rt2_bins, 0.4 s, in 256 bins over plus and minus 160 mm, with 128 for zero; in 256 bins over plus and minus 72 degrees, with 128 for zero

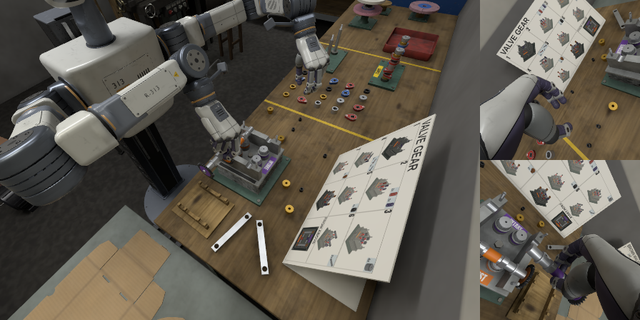R 481 -15 190, -6 -24 -97, 100 3 -6, 11, tips 15 34 124, 23 59 125, 6 60 125, -10 42 57, -22 41 51. L 533 326 206, 0 0 -100, -88 47 0, 33, tips 15 -23 125, 24 -71 126, 6 -70 125, -10 -40 66, -22 -39 60. Camera 766 -271 657, -40 44 -80, 80 60 -6

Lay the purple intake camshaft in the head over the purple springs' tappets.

0 159 187 106 126 130 129 255 128 128 128 128 128 128 128 128 128 128 129 127 128 128 128 128 128 128 128 128 128 167 128 128 128 128 128 128 128 128 128 128 128 128 128 128 128
